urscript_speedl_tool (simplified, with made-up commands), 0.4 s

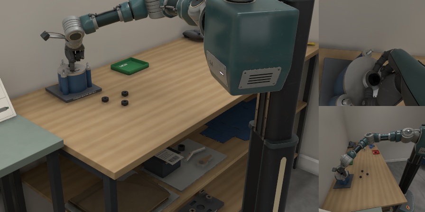R -345 634 1570, 0 100 -1, -23 1 97, 21, tips 17 22 107, 17 71 108, 6 45 63, -10 42 56, -22 42 51. Base. Camera 731, 0 45 89, 100 -1 0

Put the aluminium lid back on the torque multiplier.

speedl(in_tool([-0.002, 0.000, 0.002, 0.00, 0.00, 0.00]), a=5)
rq_move(191)
set_thumb([-0.003, -0.045, 0.012])
set_index([-0.006, 0.045, 0.017])
set_middle([0.000, 0.000, 0.000])
set_ring([0.000, 0.000, 0.000])
set_little([0.000, 0.000, 0.000])
set_base([0.000, 0.000, 0.000])
